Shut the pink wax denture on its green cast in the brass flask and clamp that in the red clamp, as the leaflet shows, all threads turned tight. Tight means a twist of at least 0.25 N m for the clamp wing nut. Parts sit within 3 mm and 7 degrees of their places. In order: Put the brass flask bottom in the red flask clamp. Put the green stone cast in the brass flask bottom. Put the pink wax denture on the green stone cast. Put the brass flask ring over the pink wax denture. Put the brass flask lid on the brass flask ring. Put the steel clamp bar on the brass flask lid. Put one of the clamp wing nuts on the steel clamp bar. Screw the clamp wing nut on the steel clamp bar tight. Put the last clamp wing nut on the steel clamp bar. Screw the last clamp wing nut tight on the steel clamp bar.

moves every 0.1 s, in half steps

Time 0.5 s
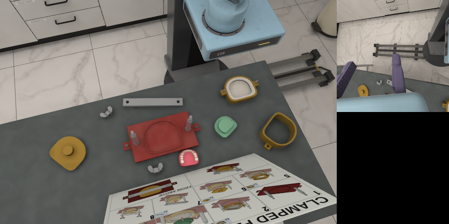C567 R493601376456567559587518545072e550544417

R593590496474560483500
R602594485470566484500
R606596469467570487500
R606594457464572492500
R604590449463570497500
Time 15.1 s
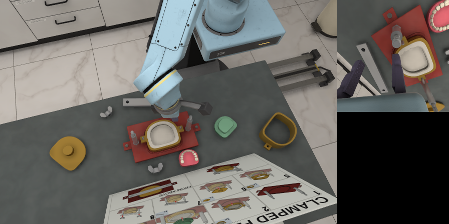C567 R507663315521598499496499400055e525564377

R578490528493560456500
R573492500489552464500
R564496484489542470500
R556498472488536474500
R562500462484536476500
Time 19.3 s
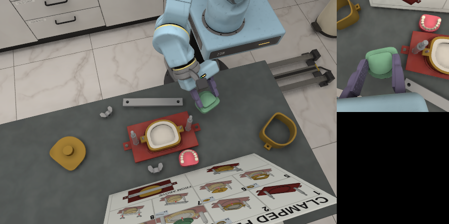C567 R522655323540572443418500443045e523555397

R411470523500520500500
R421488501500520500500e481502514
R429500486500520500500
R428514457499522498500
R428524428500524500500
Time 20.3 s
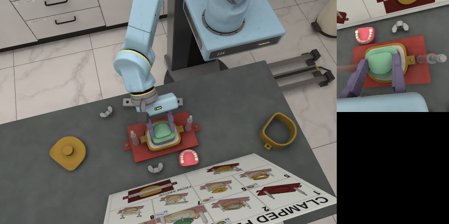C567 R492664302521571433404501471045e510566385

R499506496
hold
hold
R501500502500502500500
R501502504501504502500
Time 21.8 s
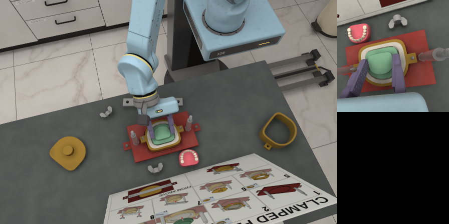C567 R492668303518572432403500475045e507568384

hold
hold
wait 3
R500500500500500500510
R500500500500500500507
hold
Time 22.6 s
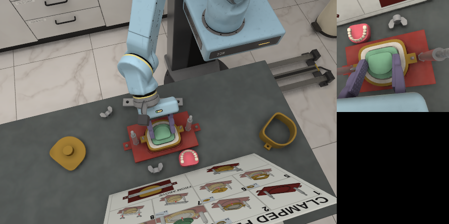C567 R492668303517572432403500475051e507568384

hold
R502496499
R500478500502496499500
R500460500503490501515
R509466501506472505500e532486488
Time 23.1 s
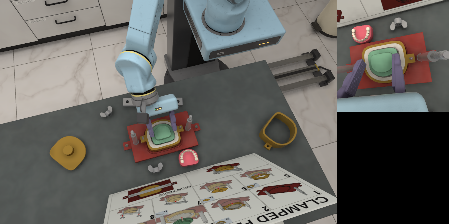C567 R492664303520572434404500472053e510566385

R520482504512452505500e530500470
R526494504514438506500e520512462
R526500509516430510500
R526502509514426512500
R526502509513426515500
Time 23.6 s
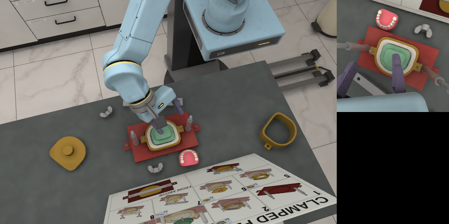C567 R499661305544582462435499424067e514569377

R526502509509426516500
R526502509507424517500
R523502507505424517500
R523500506503426518500
R523500506500426519500
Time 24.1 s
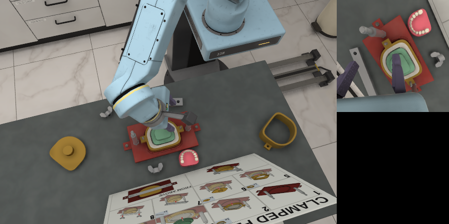C567 R505661307543590500500500400067e517573370

R520502504497426518500
R519502500495426518500
R522502497493428517500
R522502495490428516500
R522504491488426514500
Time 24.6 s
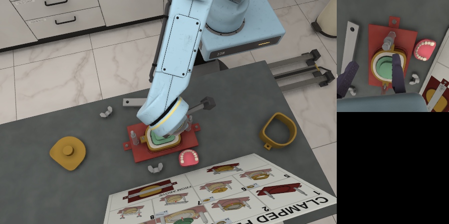C567 R511661307520597517565500424067e523572367

R523504487485426513500
R524504484484428509500
R525508478483428507500e505496503
R528512468483428505500e499500498
R533520456484432503500
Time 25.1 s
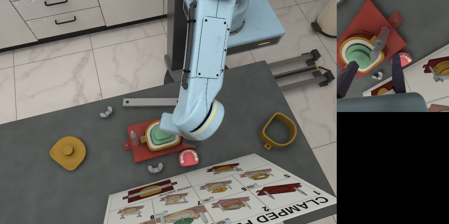C567 R518664301502600509599500484067e526571367

R535526445484440501500
R529532451487458500500
R518532469493476498500
R508522485497490499500
hold
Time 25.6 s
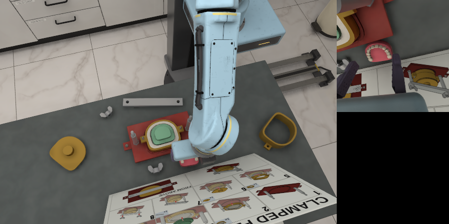C567 R524671291500600500598500519067e526576361

hold
hold
R501514496500504500500
R503528491500506500500
R504532492
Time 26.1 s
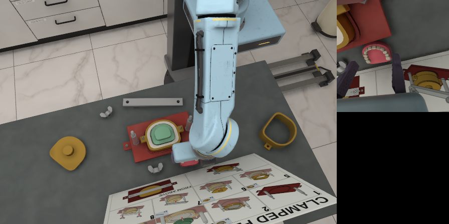C567 R524673290500600500599500517067e526578359

R499526498
R496518499
R493512498
hold
hold
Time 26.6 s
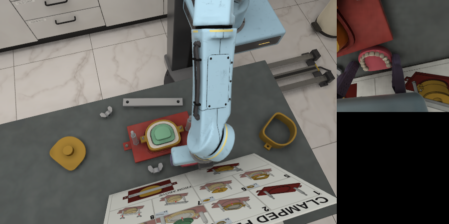C567 R524678290500600500599500516067e525580357

R500500500500500500483
hold
hold
hold
hold
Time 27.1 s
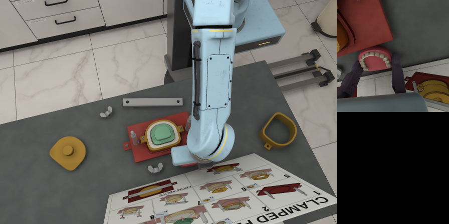C567 R524678290500600500599500516054e525580357

R500500500500500500492
hold
hold
hold
hold
R500480500
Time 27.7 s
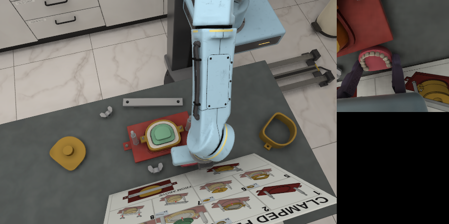C567 R524678290500600500599500516054e525580357

R499462503
R494452506
R486452510500498500500
R477460520500496500500
R469468528500494500500
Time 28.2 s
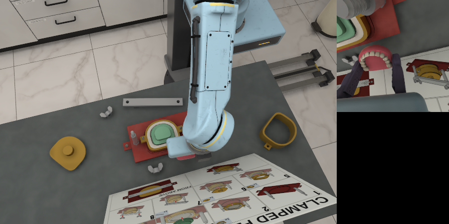C567 R520666293500600500598500518054e525574363

R461478537500492500500
R451482544500490500500
R444488551500488500500e467482544
R444496551500488500500
R457506538500490500500
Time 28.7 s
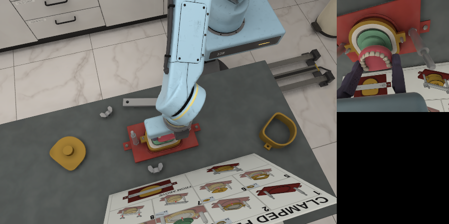C567 R506663305500600499596500528054e518569374

R477514522
R490512509
hold
hold
hold
R501502497
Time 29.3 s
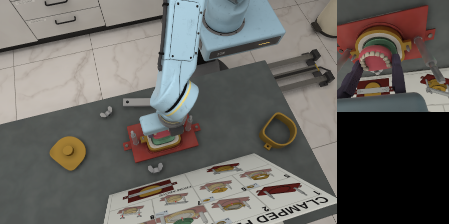C567 R504665307500600499596500529054e517569375

R505504494
R504506492500498500500
R503508495
R502510499
R501510502
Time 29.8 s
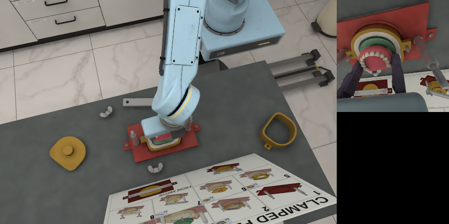C567 R505667306500600500595500530054e517570374

R500510500
R499510498
R500512500
R500512500
R500510500
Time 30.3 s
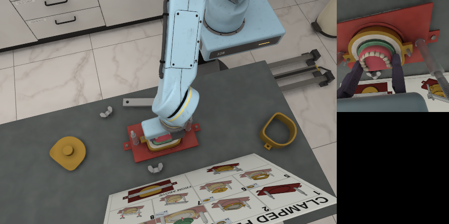C567 R505669306500600499595500530054e516571373

R500500500
hold
hold
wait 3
R500500500500500500510
R500500500500500500509
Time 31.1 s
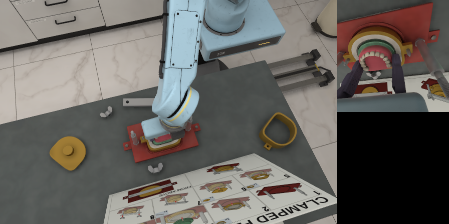C567 R505669306500600499595500530055e516571373

hold
hold
R500492500
R503472501
R505444503503496501500
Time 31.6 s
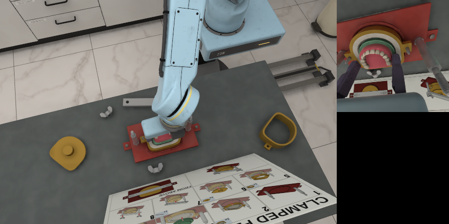C567 R505667306500600500595500530063e517570374

R507410502509480503500
R520400502519464507460
R563420501528448515460
R604452497529440520460
R624478495527442521500
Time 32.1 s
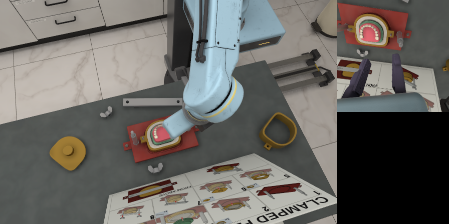C567 R518646306487598515578501563035e529564374

R627490497524444522500
R630496495520446525500e576506468
R634502492516446526500
R627510490513446527500
R622522489511444528500
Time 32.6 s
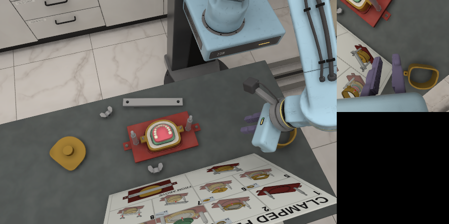C567 R553645305455588517536500593020e551566366

R620540488508444531500
R609558487506446532500
R595570488503450529500
R572568490498460521500e561544468
R542554495498476513500
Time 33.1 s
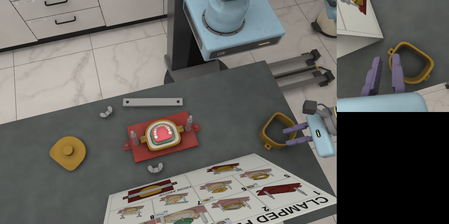C567 R581661302431572493489500599020e574576357

R520538498500488506500
R508520498499494503500
hold
hold
R497516497500504500500
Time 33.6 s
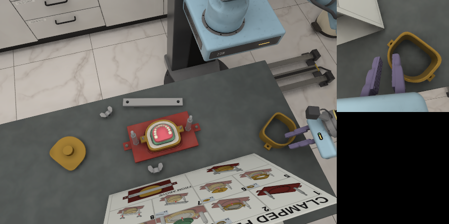C567 R584666301429569488484500599020e577579355

R494530494
R492534494499504498500
R493528498
R496518495
R501512489
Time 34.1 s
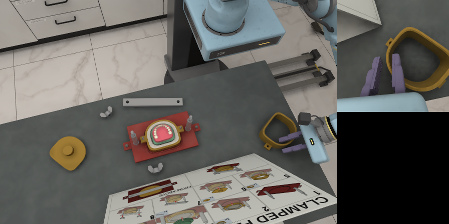C567 R582673300429570490486500599020e577584351

hold
hold
R499502498500500500480
hold
hold
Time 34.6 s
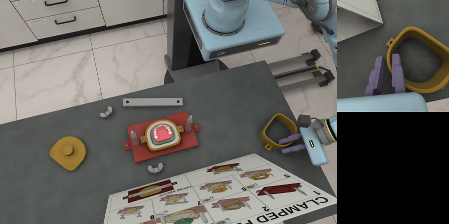C567 R582674299429570490486500599010e578584351

hold
hold
hold
hold
hold
R497478503501502502500
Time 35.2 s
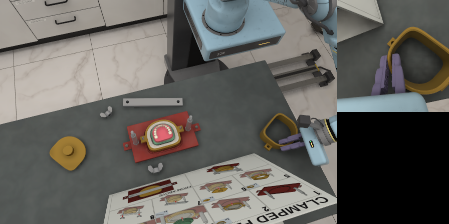C567 R582674299429570490487501599007e578585351

R490458509503510501500
R473446527500530500500
R453448544500550500500e467472514
R441452554502560499500
R437456555502564499500
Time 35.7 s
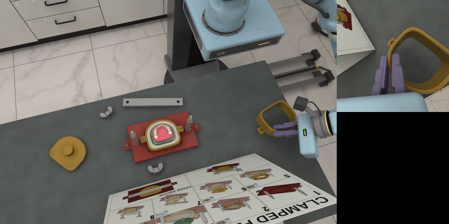C567 R573662307430570513519500598007e571577355

R438456557501566502500
R440456556501566502500
R440456556502566499500
R442458556502566499500
R442458556502568499500
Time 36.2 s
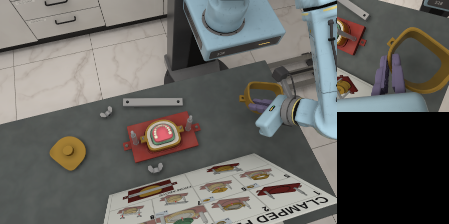C567 R557650322450570552573500569007e559570361

R443458553502566499500e443474532
R445458553500566500500
R444458551500566500500
R447460544502568499500
R449466532502566499500
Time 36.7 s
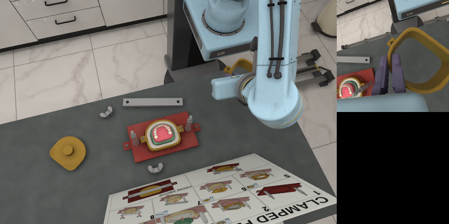C567 R542639336490570571599501513007e546563371

R452472521502566499500
R457476509499564498500
R460484493499564498500
R461490483500564500500
R465496473502564499500
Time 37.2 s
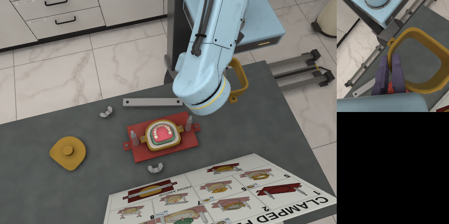C567 R530634337533570563588501453007e536562375

R467498468499564498500
R467498466499564498500
R464498465500564500500
R464500463500566500500
R464498463497566499500
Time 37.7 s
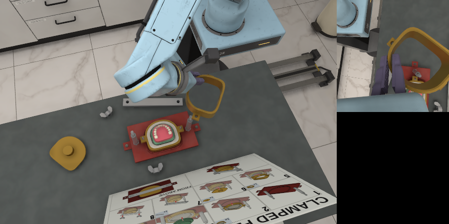C567 R520634328564569533545501410007e529565374

R463498461497566499500
R461498462500564500500
R459502462500564500500
R462510464498562501500
R462534466498560501500
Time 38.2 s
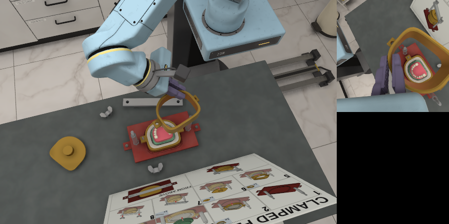C567 R509635317571569490485501401007e528565374

R465562469498554501500
R480582481498532501500
R494590494
R500574500
R503548501
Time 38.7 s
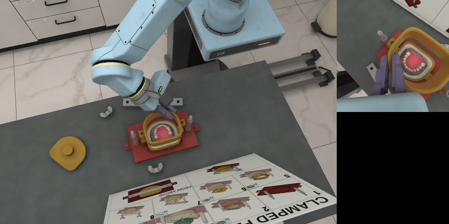C567 R504656313566569471460501409007e526572366

R501522502
R501506502500500500500
hold
hold
R500498500498500501500
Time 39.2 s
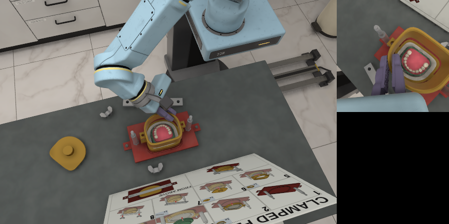C567 R505659313566569472460501409007e525573365

R498502501495500504500
R497506503492498507500
R499508504
R499510503
R498510501
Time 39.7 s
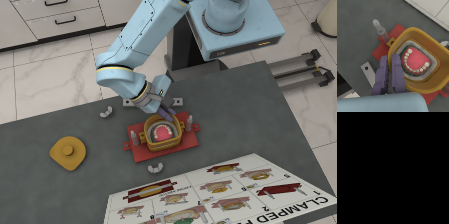C567 R504661314564570470460497408007e525573365

R500510500498500501500
R500508500
R500508500
R498508501
R501510502
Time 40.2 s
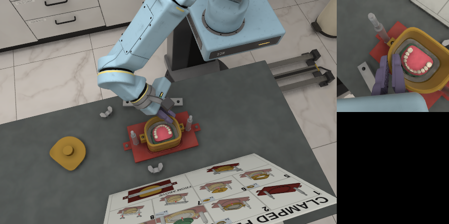C567 R504664314564570470461496408007e524575363

R500510500
R500510500
R500508500
R501506502
R500498500
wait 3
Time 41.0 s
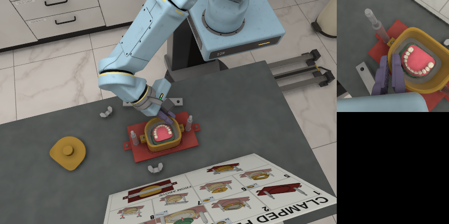C567 R504665314564570470460496408007e524576363

hold
hold
R500500500500500500510
R500500500500500500508
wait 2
R498488501
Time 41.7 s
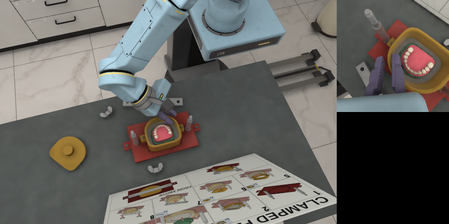C567 R504665313564570470461496408015e524576363

R497468497500502500500
R479452492500516500500
R451446484500538500500
R425450479502556499525
R411460475502566499500
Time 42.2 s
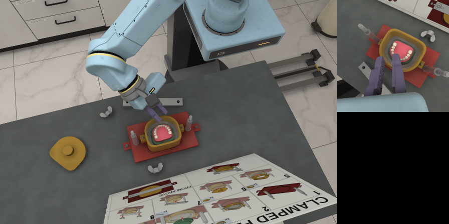C567 R494654310554571455438497421016e526571367

R404472473502574499500
R401482476502576499500
R410490480500568500500
R426494483500554500500
R438498488501546502500
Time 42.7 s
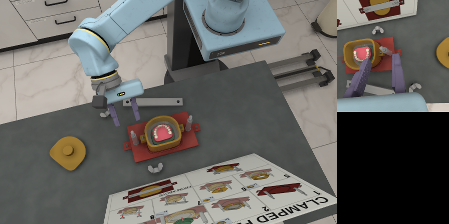C567 R472649305521571433405499468040e528572364

R442504489501544502500
R436510488502548499500
R418518485502560499500
R405532483502570499500
R401550484500574500500e510578432
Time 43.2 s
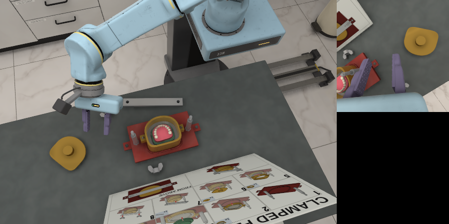C567 R449652301483572433403499524040e531581355

R404560486500572500500
R414564487500566500500
R435558493500550500500
R461550495501532502500
R481534500501516502500
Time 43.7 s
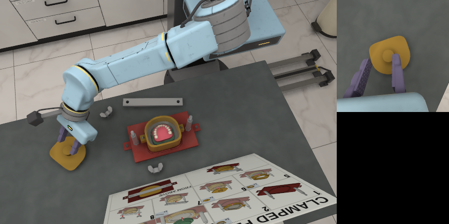C567 R430666299453572449427500568040e530602341

R494516500
R498504501
hold
hold
hold
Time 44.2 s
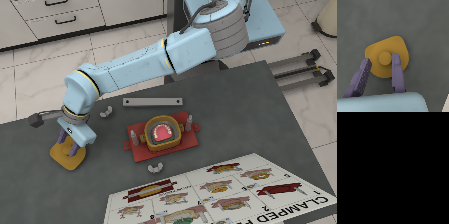C567 R429669298451572450429500570040e530604341

R499512498500502500500
R497524497500504500500
R496528495500504500500
R497522497
R501514496
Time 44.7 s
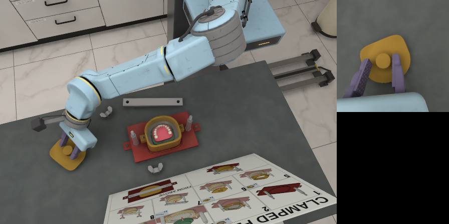C567 R429674298450572451430500572040e529607339

R503510495
hold
hold
R501504497500500500460
hold
